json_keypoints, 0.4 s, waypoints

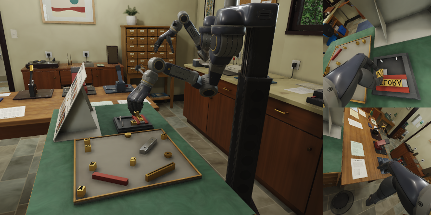R 340 -401 312, 0 0 -100, 97 -26 0, 96, tips 15 -12 123, 21 106 124, 4 106 125, -13 107 122, -28 104 102. L 451 139 78, 1 -22 -98, -70 -70 15, 8, tips 15 -30 124, 15 -61 126, 6 -45 63, -10 -42 56, -22 -41 51. Base. Camera 297 1156 446, 3 -95 -32, -100 -4 2
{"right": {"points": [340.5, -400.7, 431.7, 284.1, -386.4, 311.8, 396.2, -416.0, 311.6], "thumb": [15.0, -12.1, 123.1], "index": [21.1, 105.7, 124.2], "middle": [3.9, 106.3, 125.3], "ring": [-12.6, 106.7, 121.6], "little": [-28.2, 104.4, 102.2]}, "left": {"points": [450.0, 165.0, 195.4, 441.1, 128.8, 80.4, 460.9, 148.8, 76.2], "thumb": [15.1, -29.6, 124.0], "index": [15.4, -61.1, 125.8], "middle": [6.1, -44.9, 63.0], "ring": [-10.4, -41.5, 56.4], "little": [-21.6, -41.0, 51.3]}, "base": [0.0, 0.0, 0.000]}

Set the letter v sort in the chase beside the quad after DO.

{"right": {"points": [340.2, -399.9, 431.9, 283.8, -386.2, 311.9, 396.2, -414.9, 312.0], "thumb": [14.9, -12.0, 123.1]}, "left": {"points": [492.7, 145.2, 181.7, 469.6, 114.5, 67.6, 487.9, 121.8, 63.7], "thumb": [16.8, -44.3, 119.7], "index": [17.9, -47.4, 121.2], "middle": [6.0, -44.4, 63.2], "ring": [-10.5, -42.6, 55.9], "little": [-20.6, -40.0, 52.0]}, "base": [0.4, -0.6, -0.001]}
